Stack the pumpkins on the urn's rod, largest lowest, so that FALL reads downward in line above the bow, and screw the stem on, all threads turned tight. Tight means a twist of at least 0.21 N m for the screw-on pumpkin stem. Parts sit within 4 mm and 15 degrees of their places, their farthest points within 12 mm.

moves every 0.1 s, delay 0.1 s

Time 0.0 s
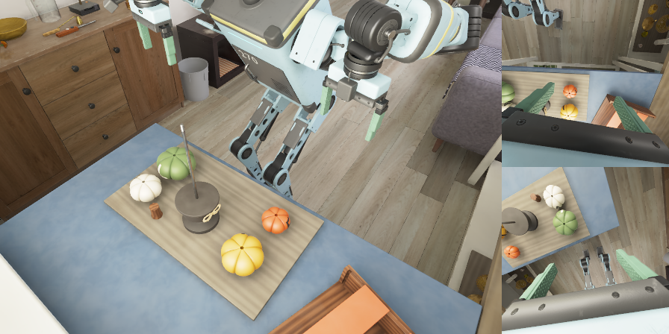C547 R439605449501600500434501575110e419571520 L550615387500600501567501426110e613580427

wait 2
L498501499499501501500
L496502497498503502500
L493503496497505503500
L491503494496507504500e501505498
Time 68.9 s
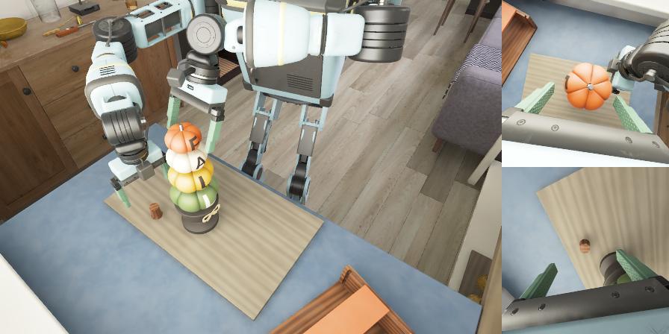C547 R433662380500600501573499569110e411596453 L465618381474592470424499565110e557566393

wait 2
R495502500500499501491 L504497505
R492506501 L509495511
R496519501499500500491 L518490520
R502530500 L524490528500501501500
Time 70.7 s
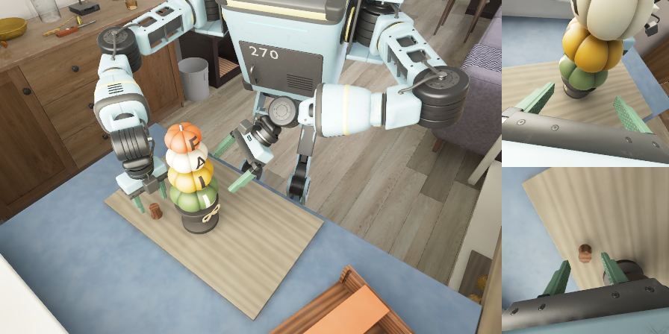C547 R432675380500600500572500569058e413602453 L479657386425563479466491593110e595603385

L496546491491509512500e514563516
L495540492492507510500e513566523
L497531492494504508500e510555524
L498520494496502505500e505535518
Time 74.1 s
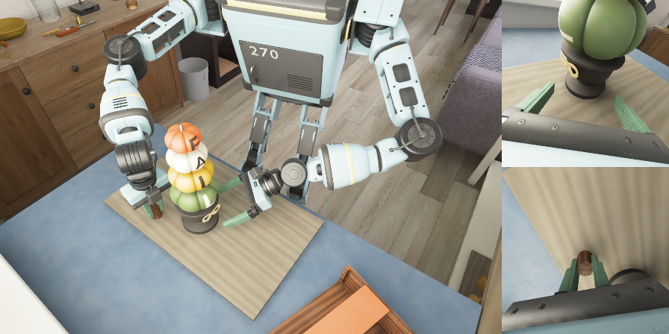C547 R432685380501600501572499569023e415608452 L477680381412543482480499598110e600635397

R501485500
R502472499499500500500
R502462499
R503452499
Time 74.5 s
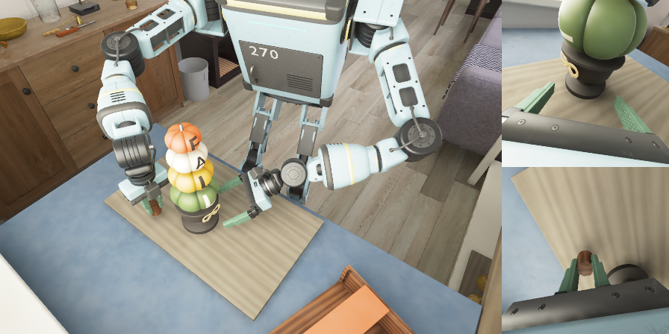C547 R433679380501600500572500569023e413605452 L477680381412543482480499598110e600635397

R504448500500501501500
R505446500
R505446500
R505446500
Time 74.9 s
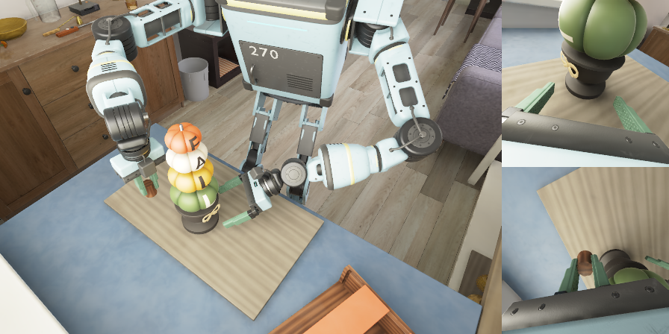C547 R435654380500600499573501569023e411591453 L477680381412543482480499598110e600635397

R506446499e504471499
R506447499
R506446499
R506446500
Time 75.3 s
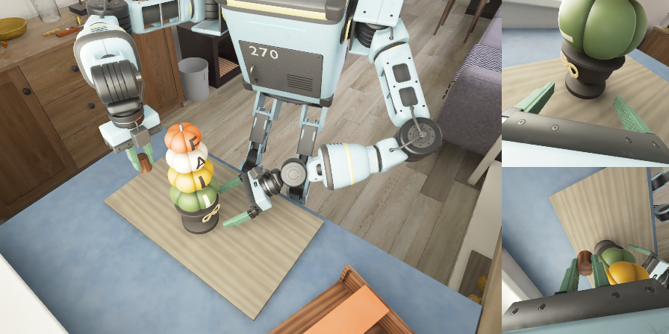C547 R437631379500600499573500569023e413579453 L477680381412543482480499598110e600635397

R507447500
R510449499
R517454498
R527463496
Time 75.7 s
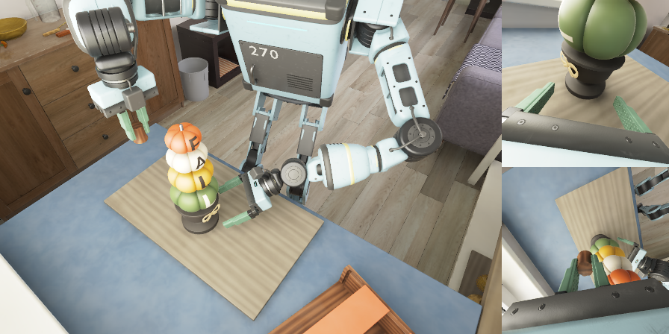C547 R441608379500600499573500569023e419569451 L477680381412543482480499598110e600635397

R536474495
R541488495
R540498496
R529502497
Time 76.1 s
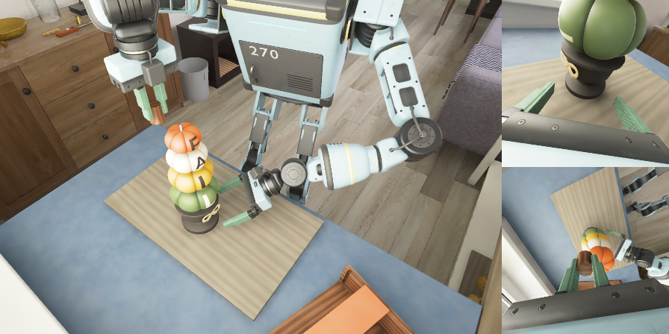C547 R456599377500600500573501569023e429565446 L477680381412543482480499598110e600635397

R518502498
R508501498
R503501499
hold
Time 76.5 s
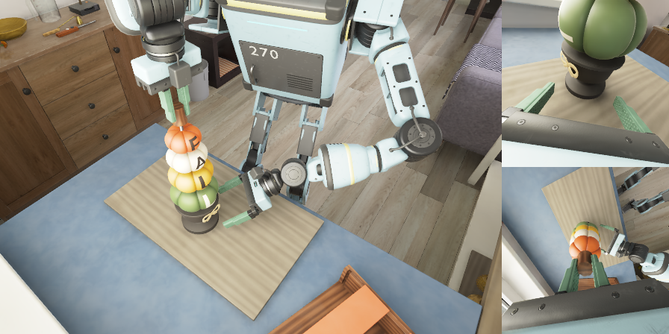C547 R463600376500600500573500569023e432565444 L477680381412543482480499598110e600635397

hold
hold
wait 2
R500502500 L496502500
R500504500501500499500 L491504499
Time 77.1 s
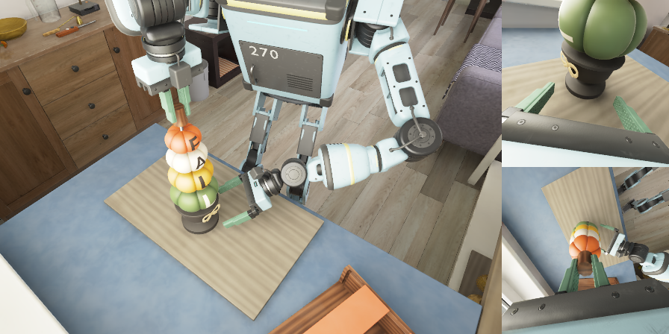C547 R463600376500600499573500569023e432565444 L477680381412543482480499598110e600635397

R499506499 L483506497500500501500e485511503
R499506499 L478508496e480514506
R500507500 L477509496501500501500e478513506
R500506500 L479507496e479510505
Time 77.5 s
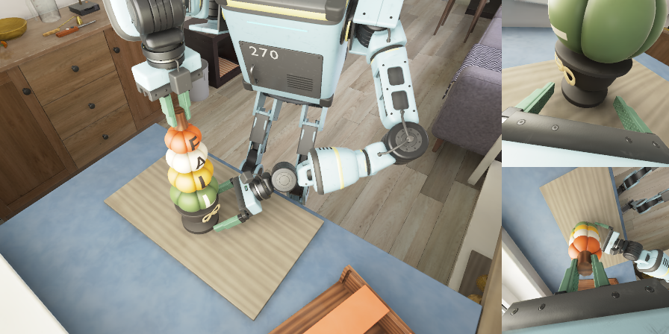C547 R463602376501600500573499569023e431566444 L468683379411542482480498598110e592639398

R500505500 L483507497
L487502497
L490501497
L492501498
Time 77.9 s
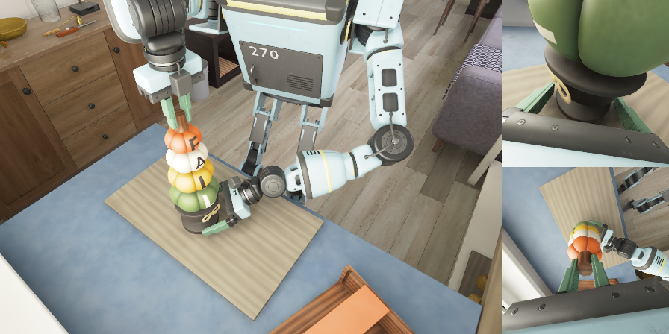C547 R463603376501600500573499569023e431567444 L462685378411542482480498598110e585641399

L495501499e496506504
Le499506505
hold
hold
